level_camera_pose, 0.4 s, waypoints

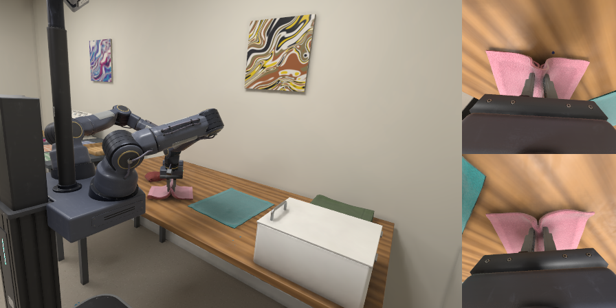R -271 496 1228, -4 98 17, -98 0 -18, 16. L -290 496 1341, 3 98 -17, 98 0 18, 18. Base. Camera 550, 2 23 97, 100 -8 0
R432624557496598517402500482016 L428624585503598483598500518018 B500500500

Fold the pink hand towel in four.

R433615557496598517402500481012 L428615585504599483598500518014
